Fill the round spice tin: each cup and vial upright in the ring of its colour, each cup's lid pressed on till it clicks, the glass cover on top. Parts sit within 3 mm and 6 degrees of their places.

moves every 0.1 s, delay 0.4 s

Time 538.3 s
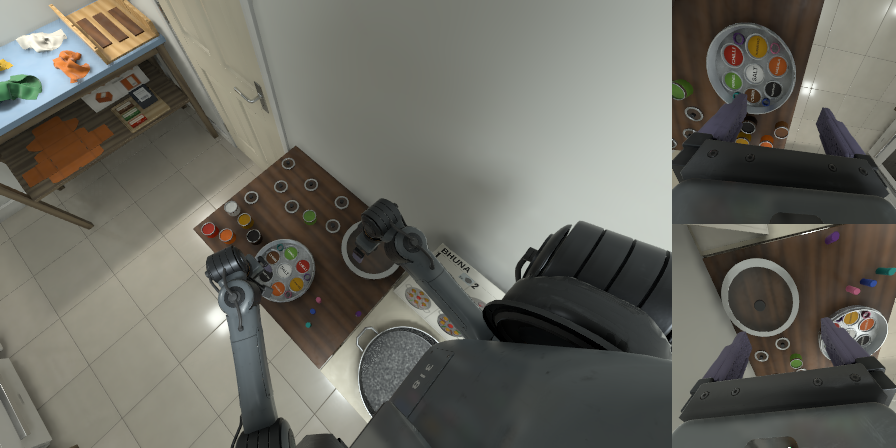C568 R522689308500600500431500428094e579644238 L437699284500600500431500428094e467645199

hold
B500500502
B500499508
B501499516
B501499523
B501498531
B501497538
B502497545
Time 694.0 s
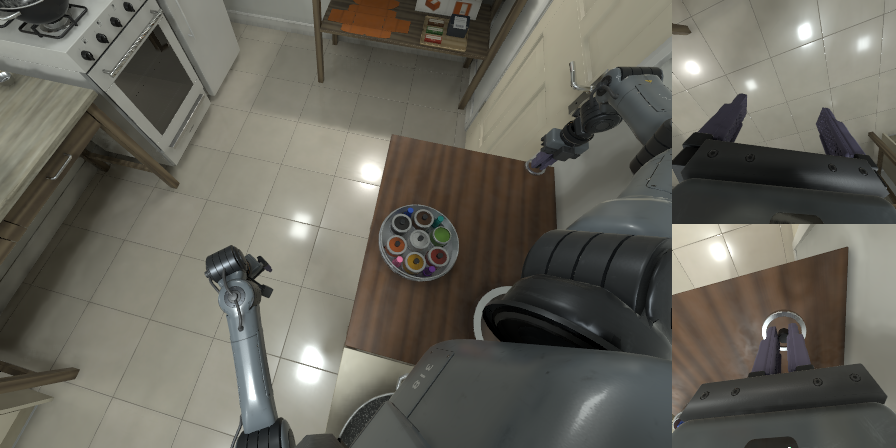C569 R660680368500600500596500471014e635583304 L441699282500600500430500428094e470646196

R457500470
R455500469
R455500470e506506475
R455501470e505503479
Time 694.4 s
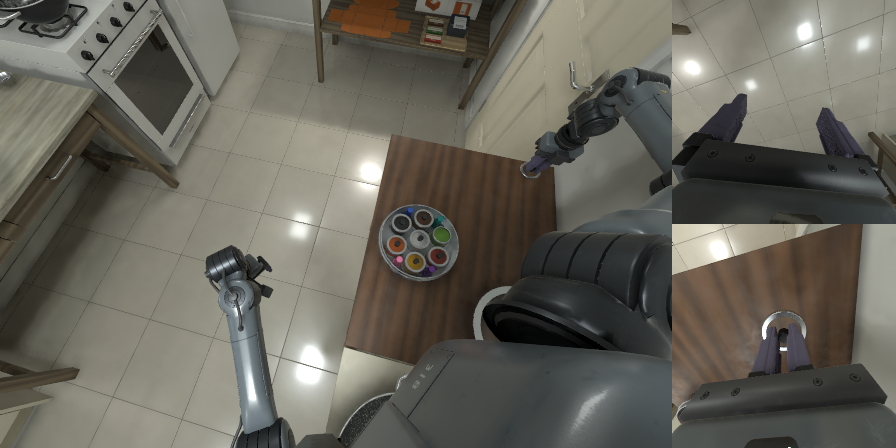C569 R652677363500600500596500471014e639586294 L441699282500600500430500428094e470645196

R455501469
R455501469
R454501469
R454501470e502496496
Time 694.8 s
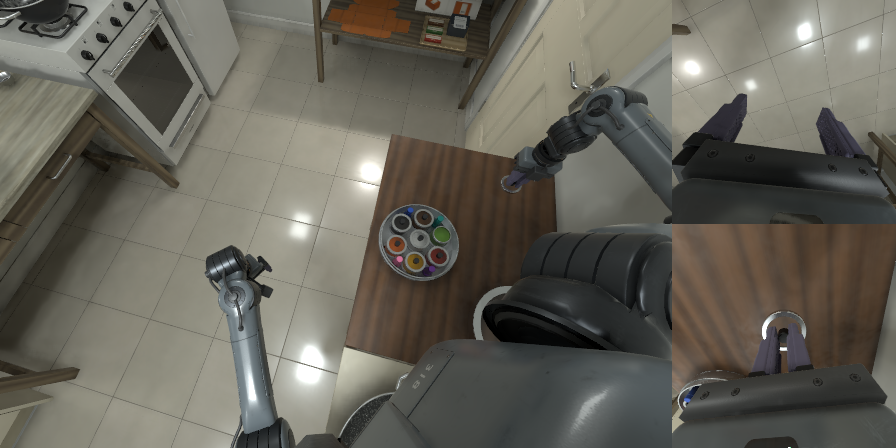C569 R633677350501600501596499471014e643591280 L441699282500600500430500428094e470645196

R455501470e502491502
R456501469e500496505
R456501470
R458502471
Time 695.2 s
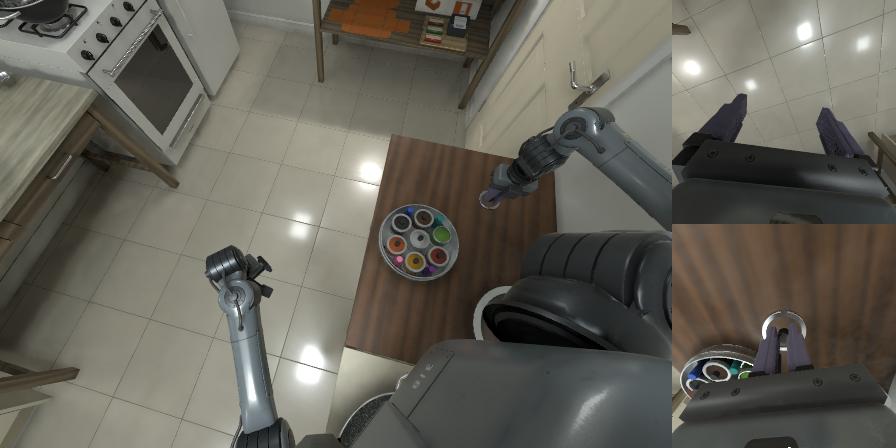C569 R611677335500600501596500470014e645592273 L441699282500600500430500428094e470645196

R465503476
R473505481
R484505489
hold
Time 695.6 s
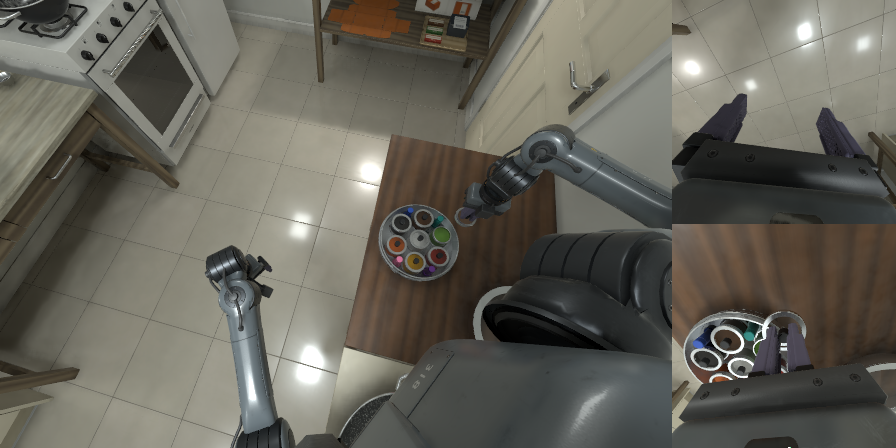C569 R591677321500600501596500470014e644592276 L441700282500600500430500428094e470646196

R500500499
hold
hold
R500506501
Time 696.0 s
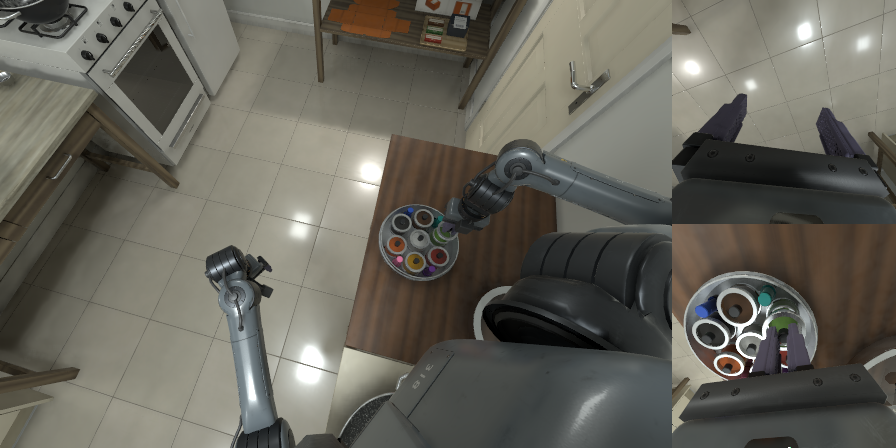C569 R581679315500600501596500471014e643593279 L441699282500600500430500428094e470645196

R500513501
R500514501
R500511500
R500507500
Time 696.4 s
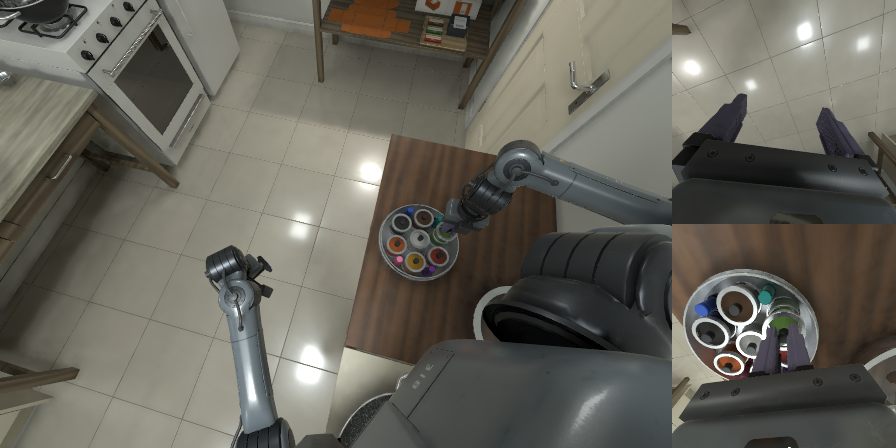C569 R581679314500600500596500471014e643594279 L441699282500600500430500428094e470645196

hold
hold
R500501500
R500503499
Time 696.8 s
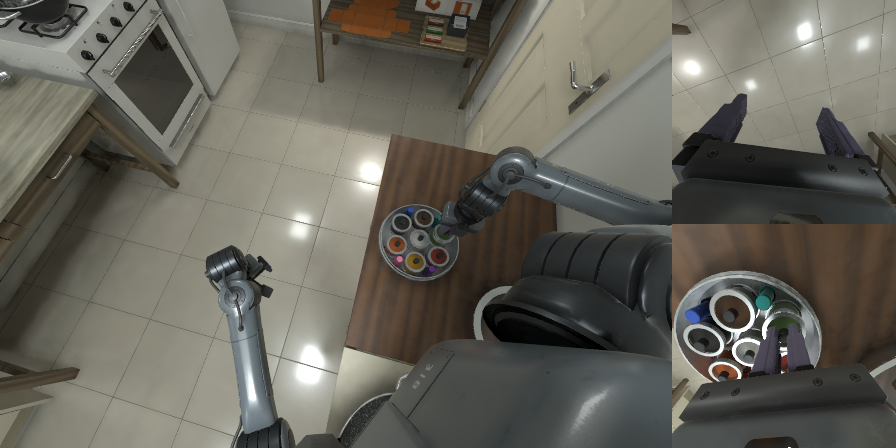C569 R581684315500600500596500471014e642595279 L441699282500600500430500428094e470646196

R500504500
R500504500
R501508500
R500509500
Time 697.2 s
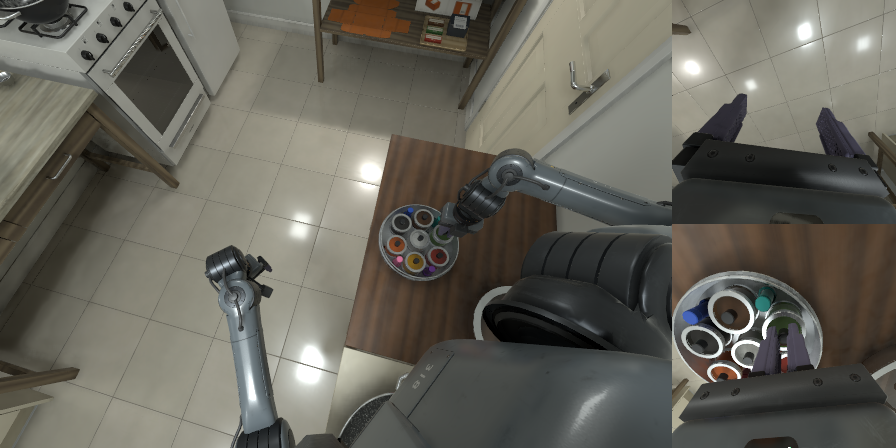C569 R581685315500600500596500471014e642596279 L441699282500600500430500428094e470646196

R500507500
hold
hold
hold
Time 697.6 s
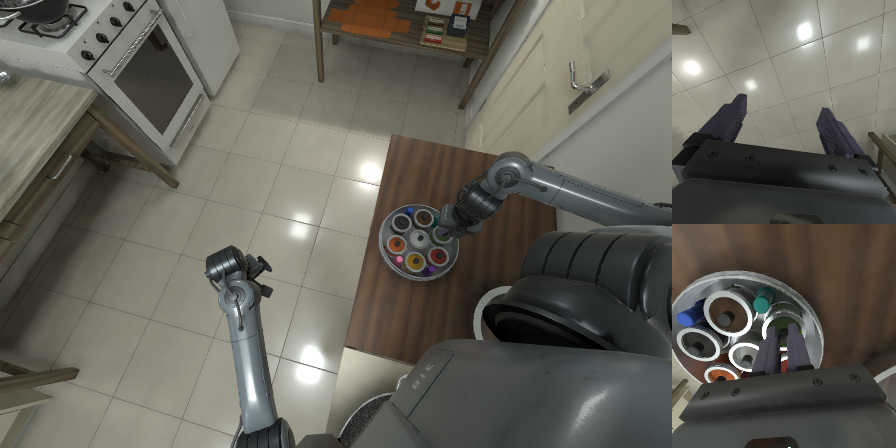C569 R581687315500600500596500471014e642596279 L441699282500600500430500428094e470645196

R500503500
R500501500500500500512
hold
R500500500
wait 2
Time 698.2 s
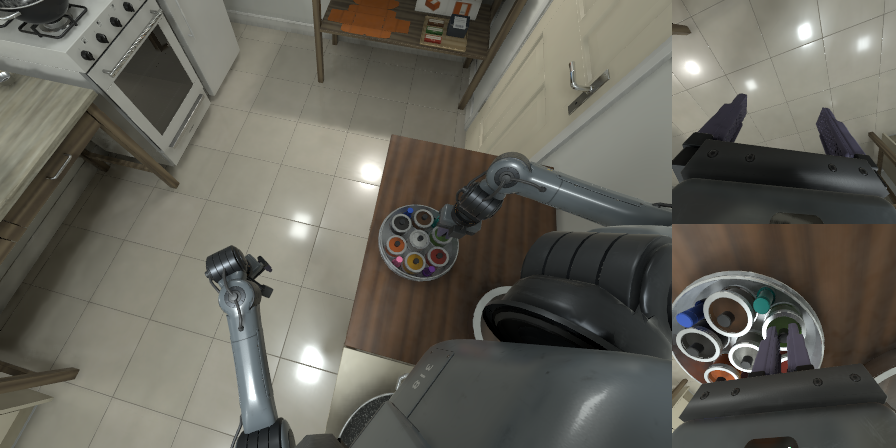C569 R581687315500600500596500471014e642596279 L441700282500600500430500428094e470646196

hold
R500499500
R500491500
R500483500
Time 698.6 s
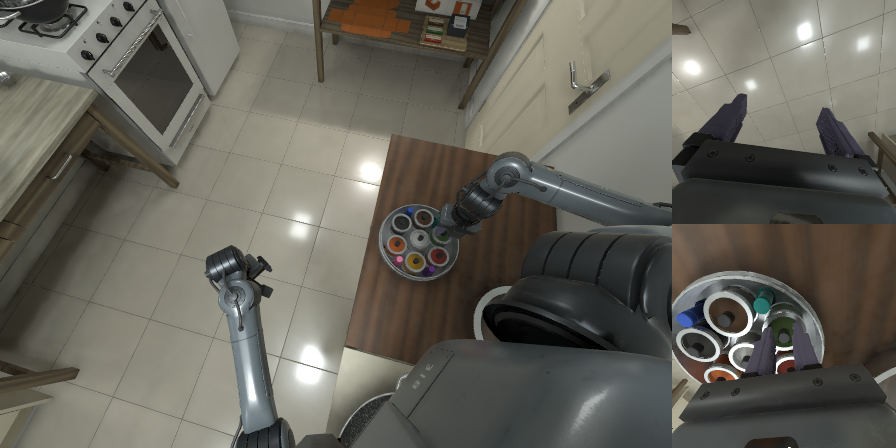C569 R581687315500600500596500471026e642596279 L441699282500600500430500428094e470645196

R500487500
hold
hold
hold
hold
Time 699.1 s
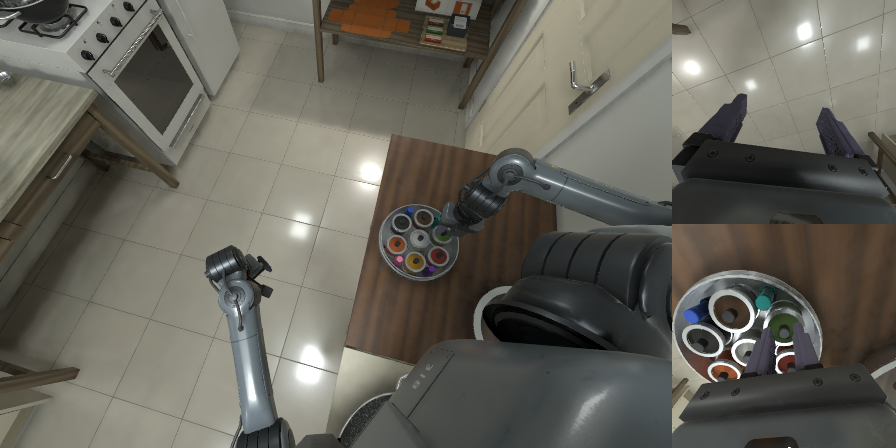C569 R581683315500600500596500471026e642595279 L441699282500600500430500428094e470645196

R501497500e500495503 L500497500e500496500
R500491500e500490502 L500491500e500491500
R500485501e499485501 L500485501e500484500
R500481500e499481501 L500481500e500480500
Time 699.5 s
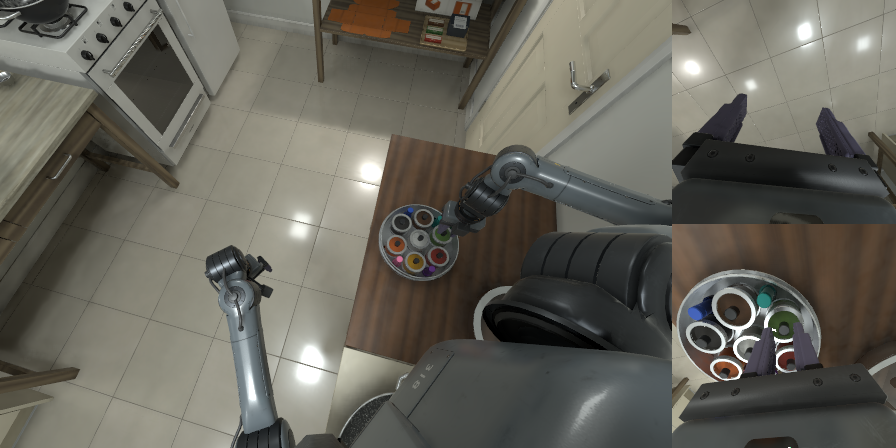C569 R581682315500600500596500471026e642595279 L441699282500600500430500428094e470645196

R500476500e500478501 L500476500e500479500
R500475500e500478501 L500475500e499480500
R500477500e500480501 L500478500e499480500
R500480500e499481501 L500480500e500480500
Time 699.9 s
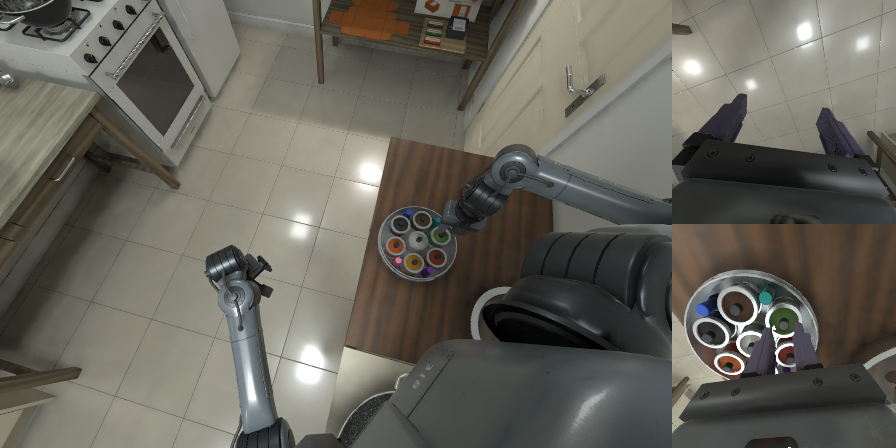C569 R580681318500600500596500472026e642592283 L440698284500600500431500428094e470644199

R500480500e499481501 L500480500e500480500
R500481500e499481501 L500481500e500480500
R500481500e500480501 L500481500e500480500
R500480500e500480501 L500480500e500480500
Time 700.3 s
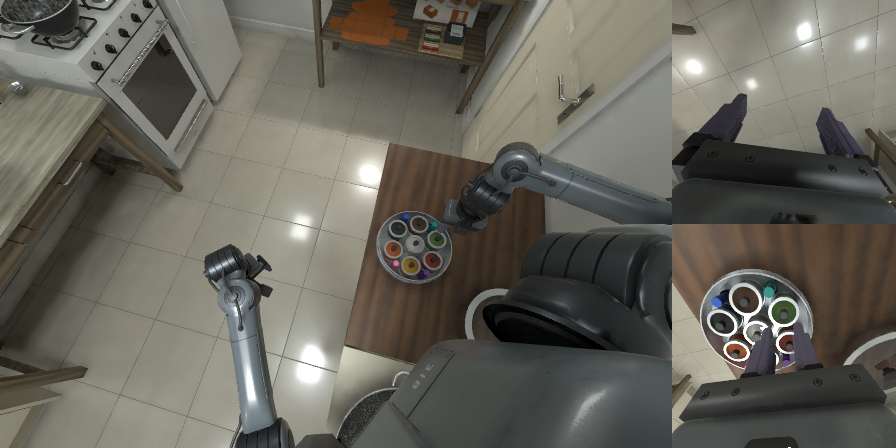C569 R580679317500600500596500471026e641593282 L439696283500600500431500428094e469645198

R500481500e499481501 L500481500e500480500
R500482499e499481500 L500482500e500480500
R500480499e500481500 L500480500e500480500
R500480500e500481501 L500480500e500480500
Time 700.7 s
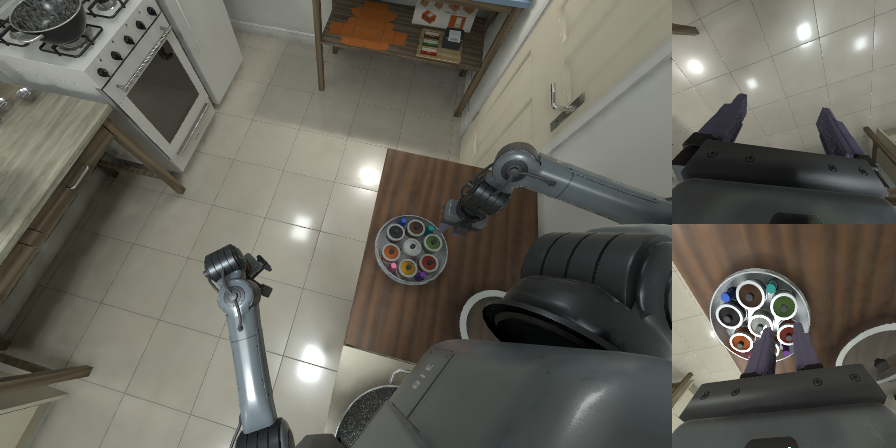C569 R578678316500600500596500472026e639591282 L438695282500600500431500428094e467643197

R500481500e499481501 L500481500e501480500
R500481500e499481501 L500481500e501480499
R500481500e499481501 L500481500e500480500
R500483500e499482501 L500484500e500480500
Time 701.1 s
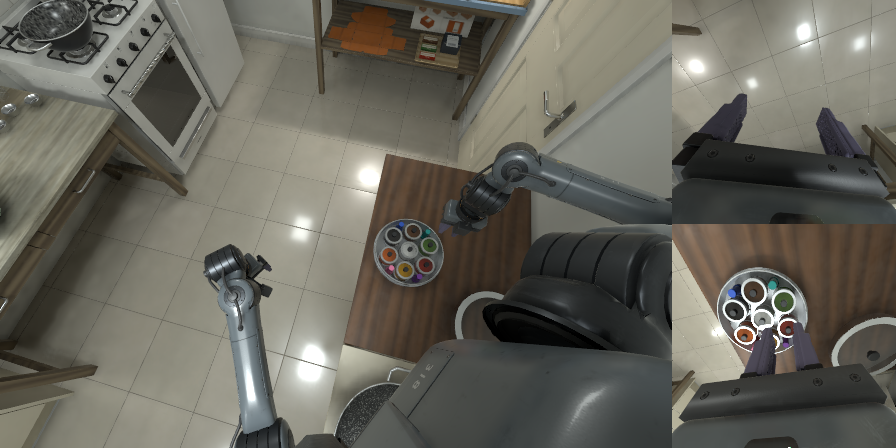C569 R577681312500600500596500471026e638595277 L436698279500600500430500428094e465647194

R500489500e499485500 L500489500e501482500
R500495500 L500495499
hold
hold
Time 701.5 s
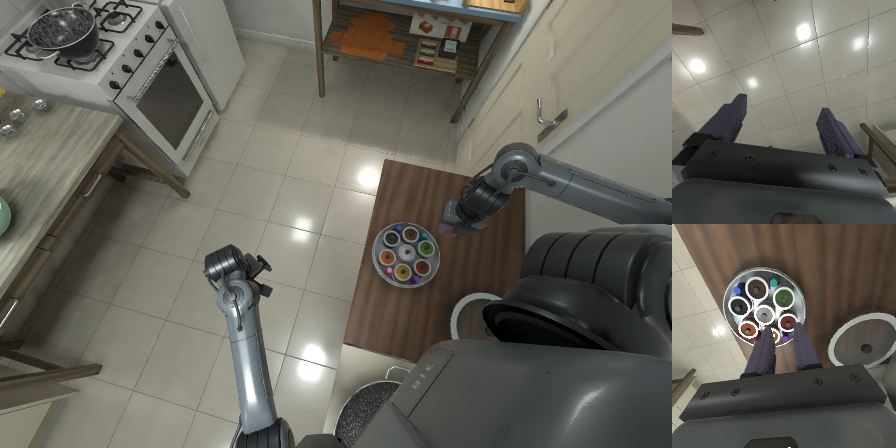C569 R580681312500600500596500472026e642594278 L440698278500600500431500427094e470646193

hold
hold
hold
B502505496
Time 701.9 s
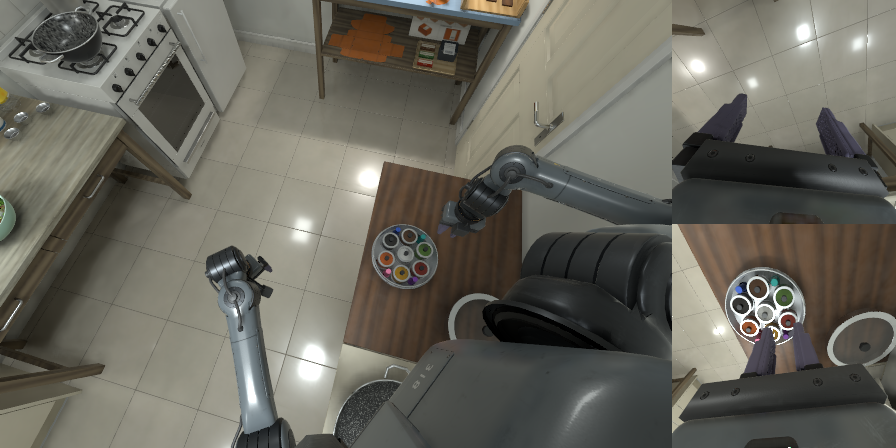C568 R584685321500600500596500471026e645597286 L444702288500600500430500428094e473648203

B506513488
B510524479
B514534471
R499501499 B518542464
B522548457
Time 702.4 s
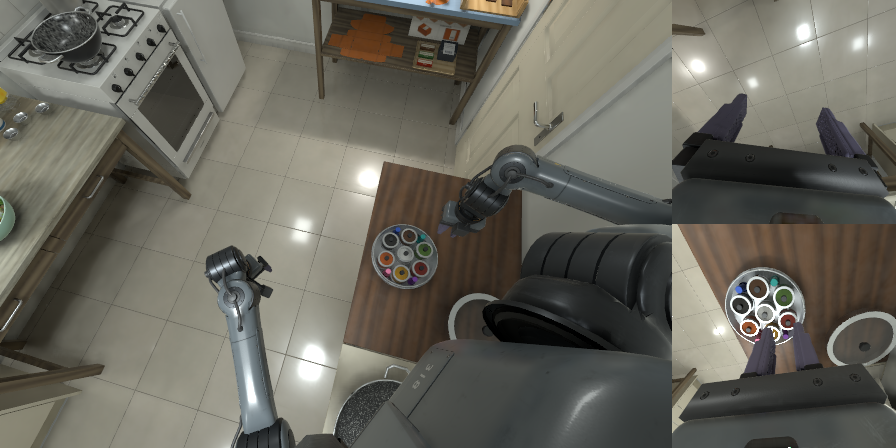C568 R584685321500600500596500470026e645596285 L444702288500600500430500429094e472648203

B525554452
B526557449
B527559447
R500500501500500499500 B527559447
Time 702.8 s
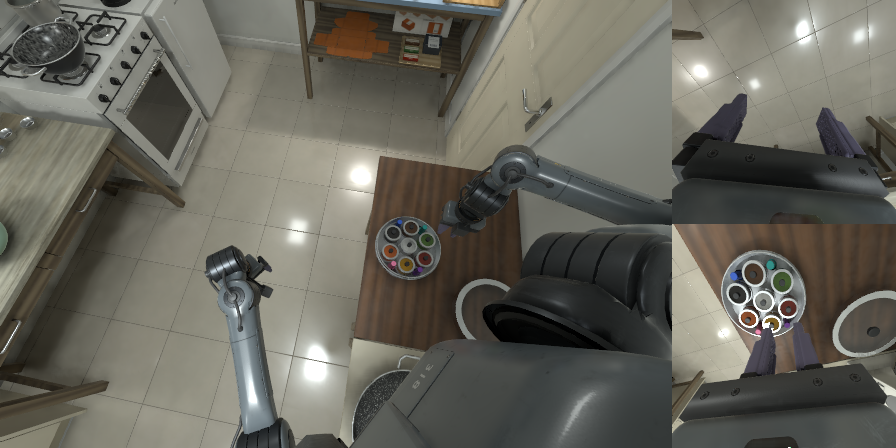C569 R575680310500600500595500469026e633591270 L433697281500600500429500430094e457643195

B526557449
B525554452
B522549456
B519542462
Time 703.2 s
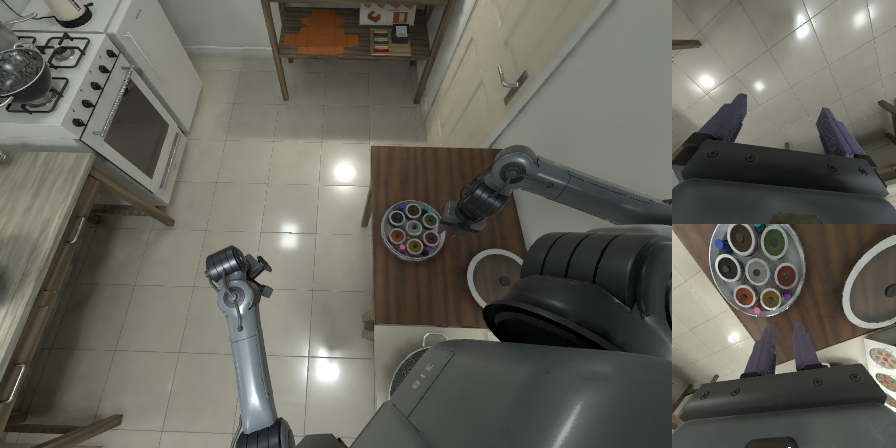C568 R581685309500600500594500467026e638596269 L439702282500600500428500431094e462648196

R501499500 B515534470
B511525478
B507516486
hold
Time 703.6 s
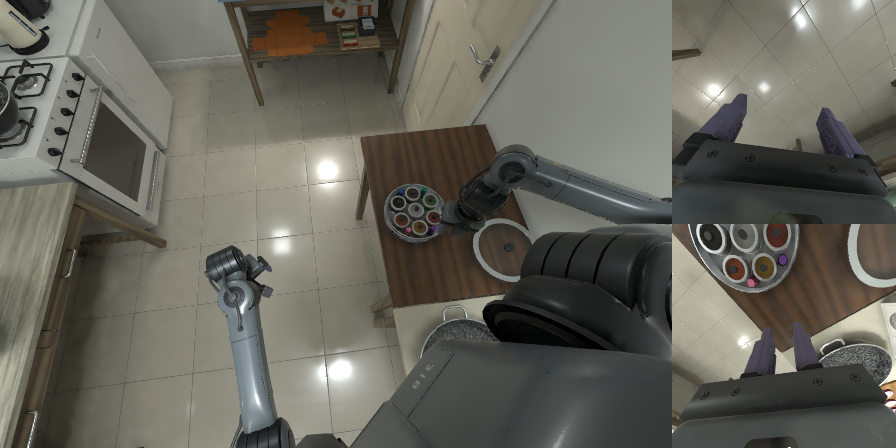C569 R580684311500600500595500469026e641596276 L439701280500600500429500429094e468647194

hold
hold
hold
hold
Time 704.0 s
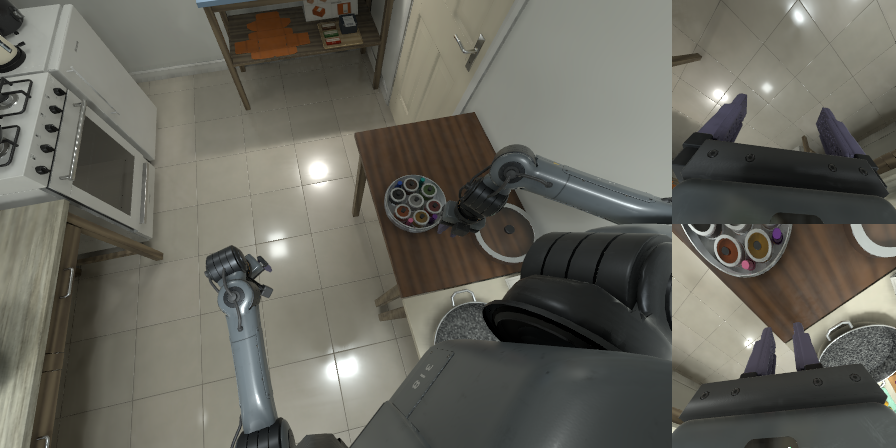C569 R577684316500600500596500470026e638596281 L436701283500600500430500429094e465647198

hold
R502501501
R511505503500503500500
R522510505500506500528
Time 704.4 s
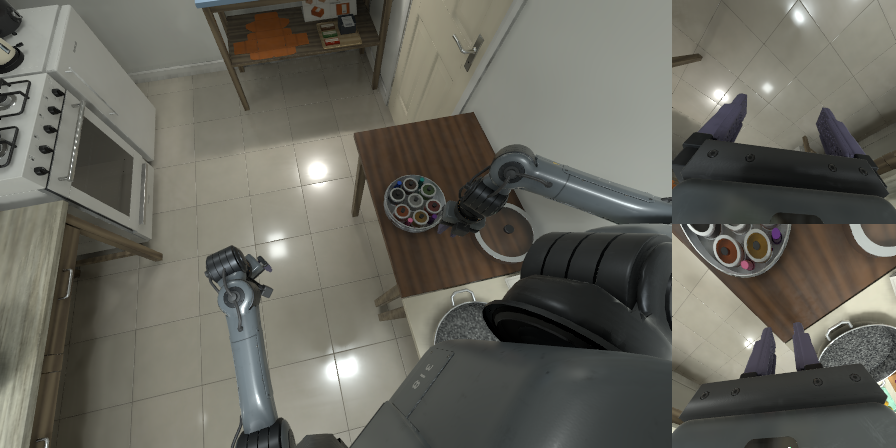C569 R577684316500600500596500471026e638596282 L437701283500600500430500428094e466647198

R534516507500507500500
R542520510500507500500
R545521511501507500500e499513467
R546521511501508500500e497515471
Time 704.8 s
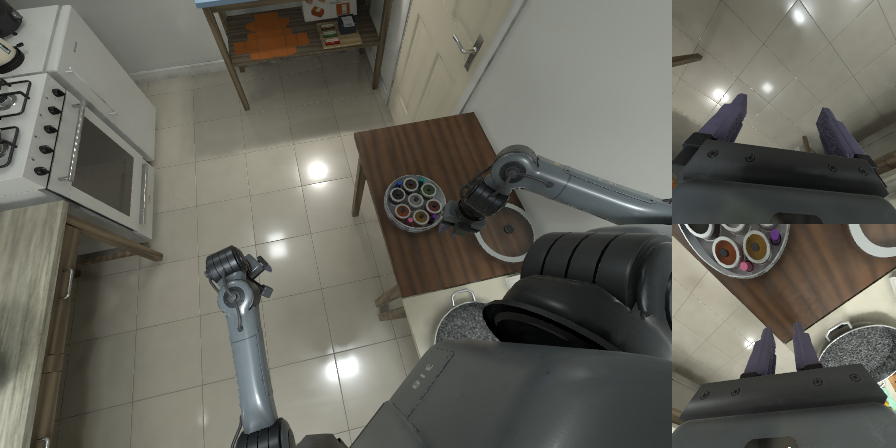C569 R579685317500600500595500469026e639596280 L437701283500600500430500428094e466647198

R546522511500508500500e495516478
R547522512500507500500e493517485
R546522511500507500500e494513492
R547522511501507499500e494512497
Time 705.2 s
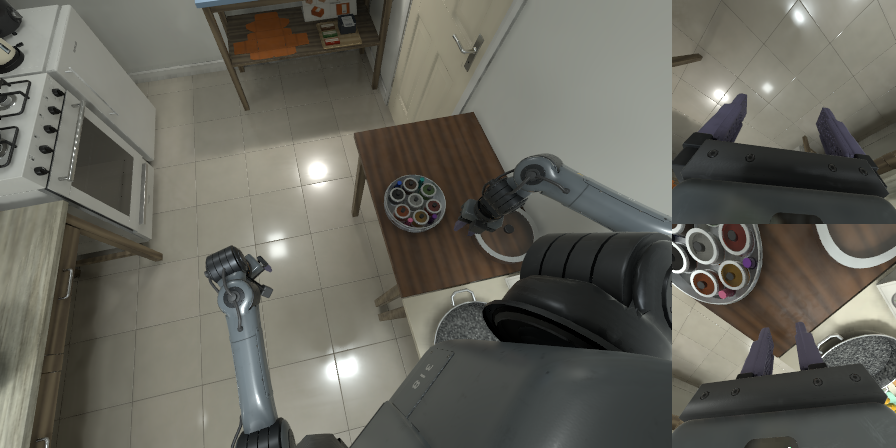C569 R596693321500600500591500459039e640599268 L437701284500600500430500428094e466647198

R547521512501507499500e492515501
R545522511500507500500e493512508
R545522512500507500500
R546522512501507499500
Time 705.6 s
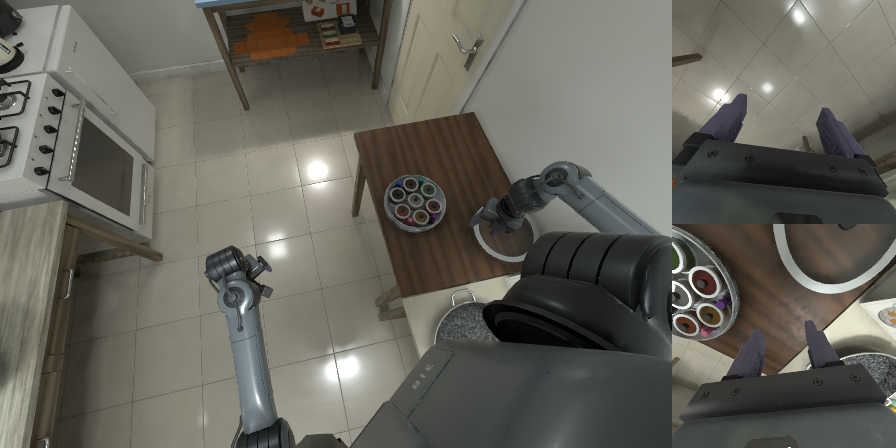C569 R620705326500600500585500448054e636607261 L437701283500600500430500428094e466647198

R544523511501508499500
R539524510500508500500
R530523509500507500500
R520520506501506499500
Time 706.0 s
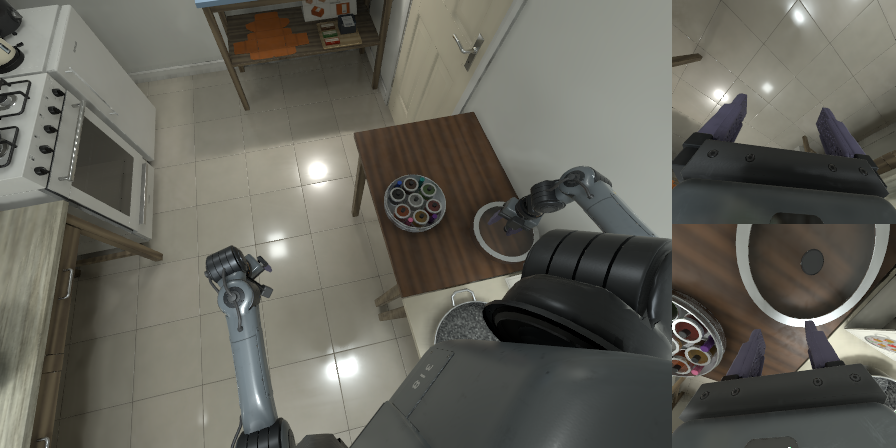C569 R640714331499600500579500439054e634610268 L437701283500600500430500428094e466647198

R509512502500504499500
hold
hold
hold
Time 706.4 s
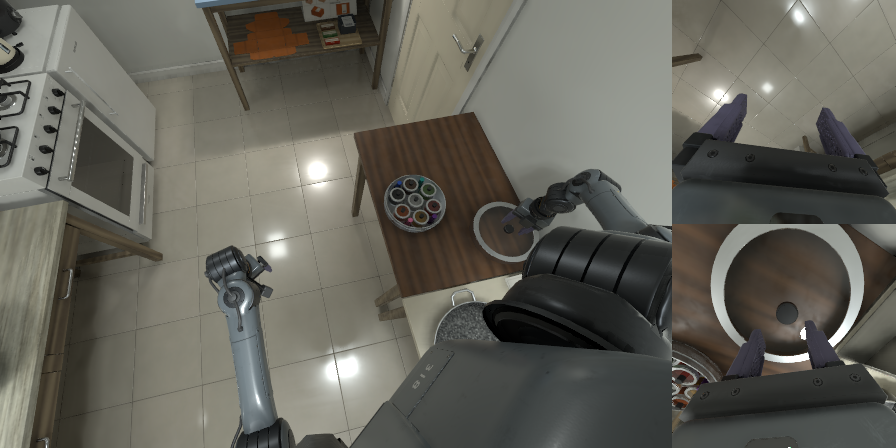C569 R655725335499600500572500430054e629614281 L437701284500600500430500428094e466647198

R499509500
R499518501
R499518502501500500500
R500513501501500500470
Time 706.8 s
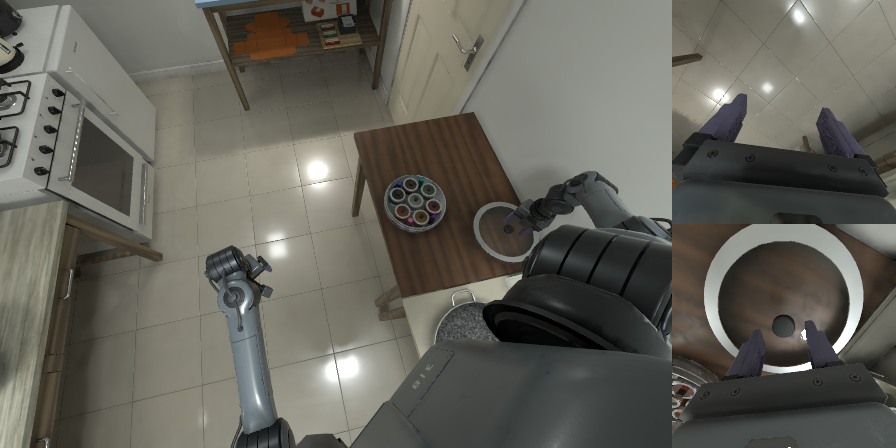C569 R657727335500600500570500429054e628614282 L437701283500600500430500428094e466647198

R501507499
R500503500
hold
hold
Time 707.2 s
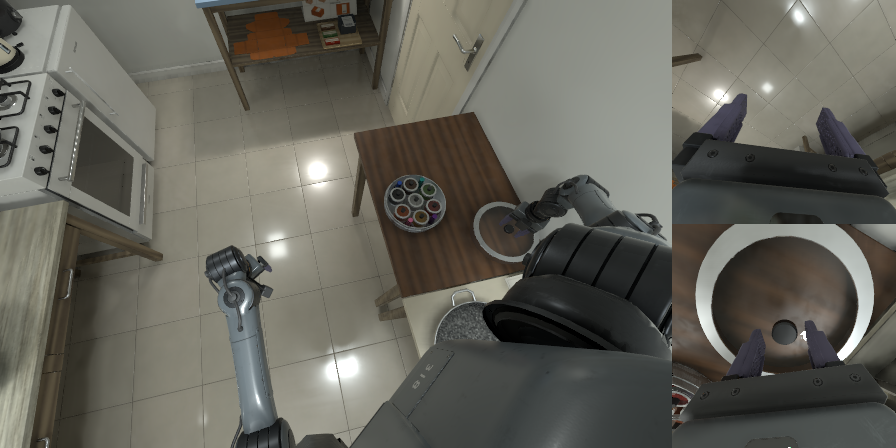C569 R656733335500600500570500429054e624618288 L437701283500600500430500428094e466647198

hold
hold
hold
hold
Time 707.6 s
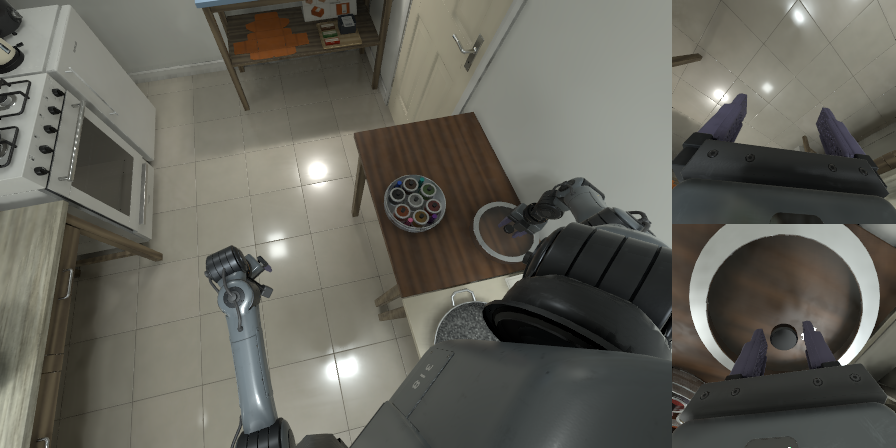C569 R656734335500600500570500429035e623618288 L437701283500600500430500428094e466647198

R499488500
R498475501
R493464503e520486474
R483460507500499500500
R470467511500493500500
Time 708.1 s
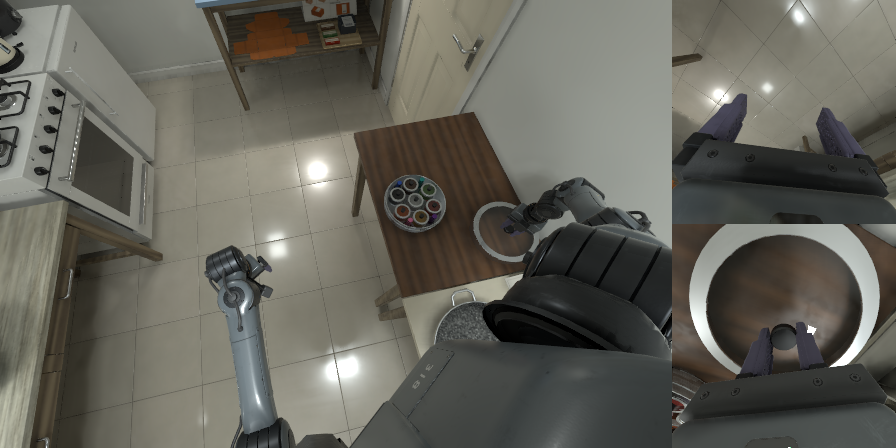C569 R656734335500600500570500428033e623618288 L437701283500600500430500428094e466647198

R460479515499487500500
R454490517499484501500
R452496518500483501500
R452499517500484501500e492508512
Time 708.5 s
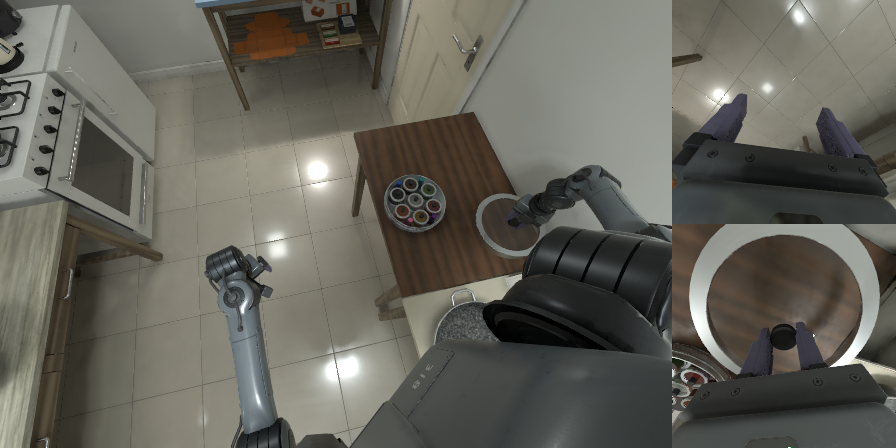C569 R651719337501600501571500430033e631612277 L437701283500600500430500428094e466647198

R452499518500484500500
R452499518500484500500
R452499518500484501500
R452499518500484501500
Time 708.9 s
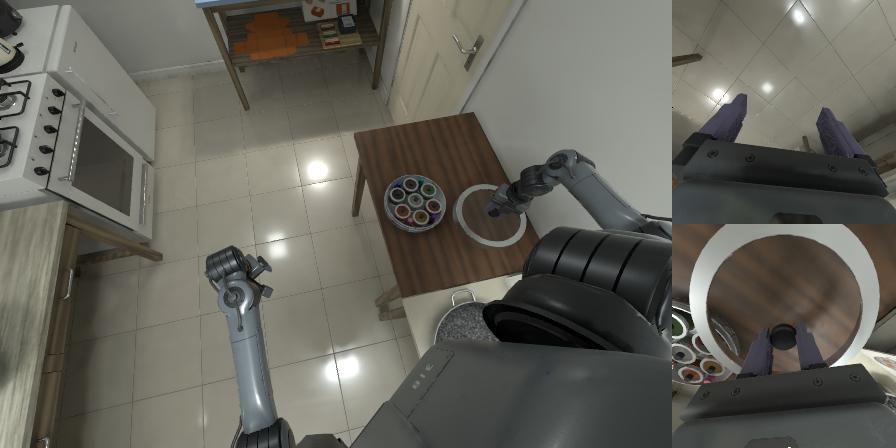C569 R631715344500600500586500449033e632611279 L437702283500600500430500428094e466647198

R452499518500484500500
R451499518500484500500e481509523
R452499518500484500500e478510522
R453500517500484501500
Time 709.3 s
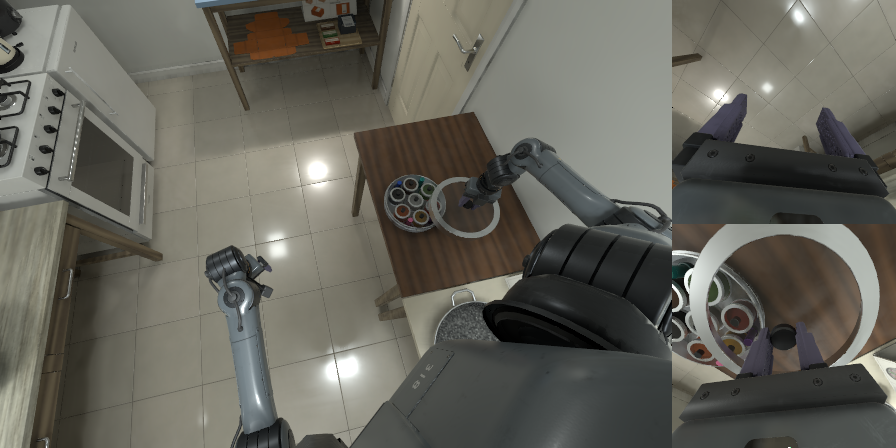C569 R607715353500600500597500475033e626614289 L437701283500600500430500428094e466647198

R457501516500484501500
R466503513500484500500
R475505509501485500500
R487503505501491500500
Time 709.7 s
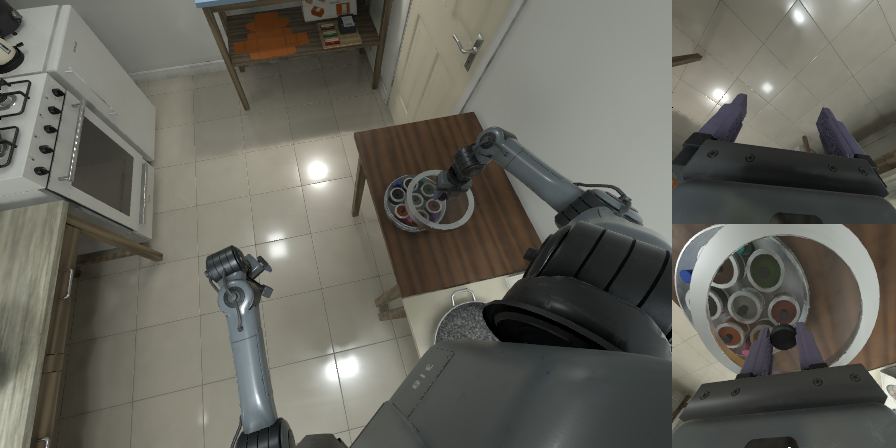C569 R589715360500600500600500496033e619617297 L437701283500600500430500428094e466647198

R496501501500497500500
R500499501
hold
R500500500
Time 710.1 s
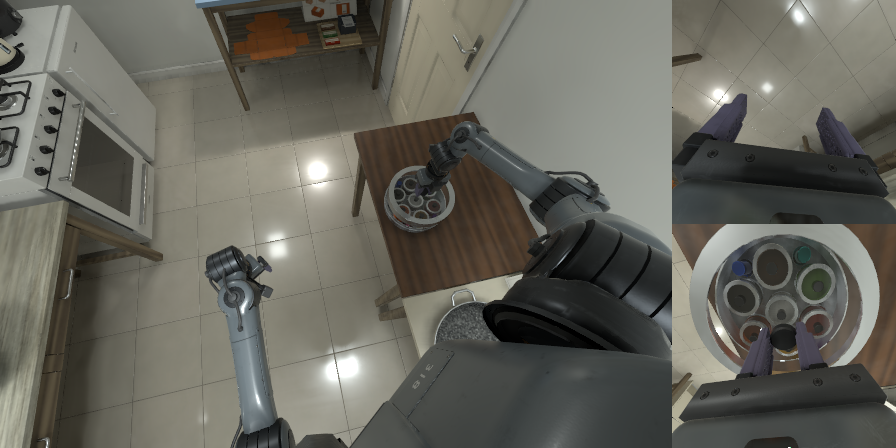C569 R575717365500600500598500520033e609620306 L437702283500600500430500428094e466647198

R500507501
R500513501
R500513500
R500510501
R500509501
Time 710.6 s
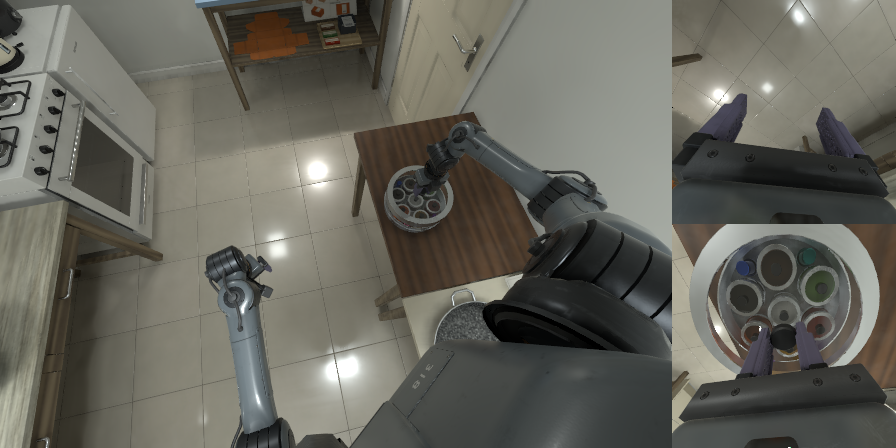C569 R575717365500600500598500520033e609620306 L437702283500600500430500428094e466647198

R500509500
R500508500
R500505500
hold
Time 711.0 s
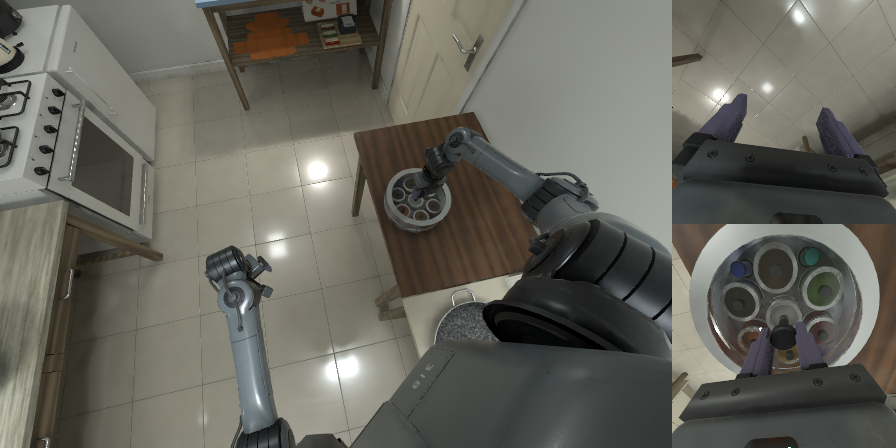C569 R575723366500600500598500520033e606622307 L437702283500600500430500428094e466647198

hold
R501500500
hold
R500500500500500500513
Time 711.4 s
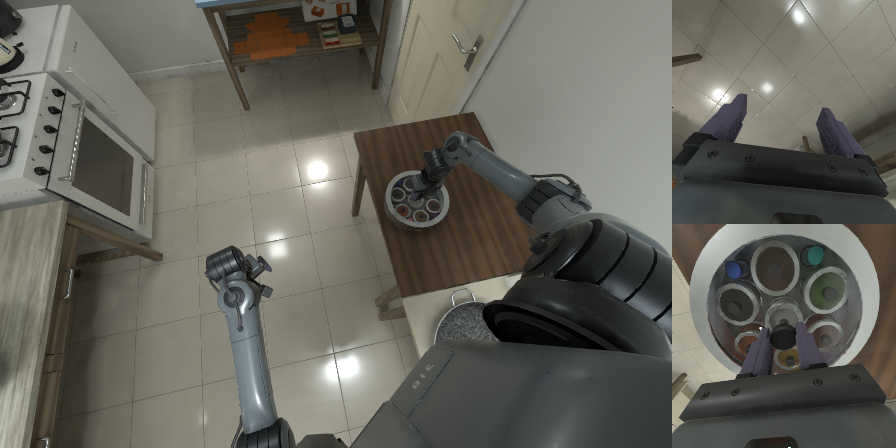C569 R574726366500600500598500520033e605623307 L437702283500600500430500428094e466647198

hold
hold
hold
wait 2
R500498500
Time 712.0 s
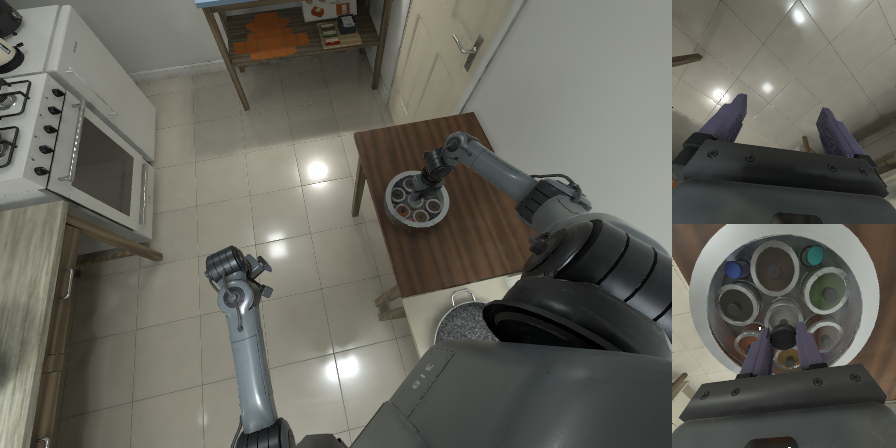C569 R575726366500600500598500520037e605623307 L437702283500600500430500428094e466647198

R500487500e505498498
R501474500500500500534
R504462496
R509457489e529475497
R517466476e535471490
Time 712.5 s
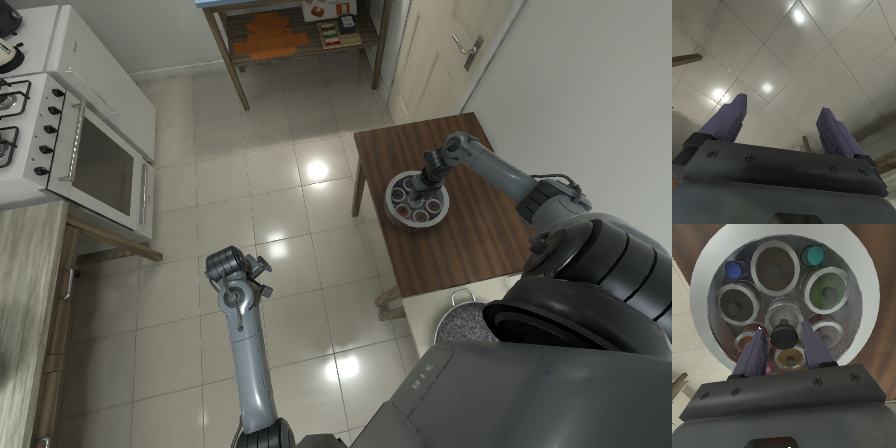C569 R574726366500600500598500520046e605623307 L437702283500600500430500428094e466647198

R523479466
R522490466
R517497474
R509500486
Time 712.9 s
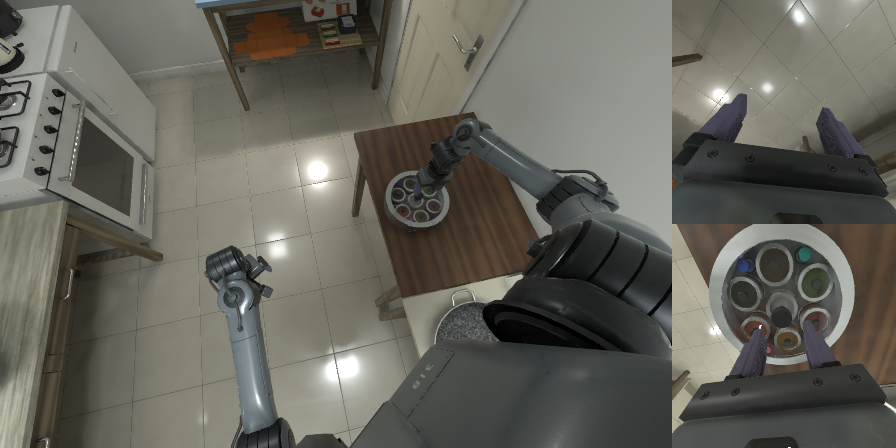C569 R577709362500600501598500520064e618613304 L437701283500600500430500428094e466648198

hold
R500500500
hold
hold
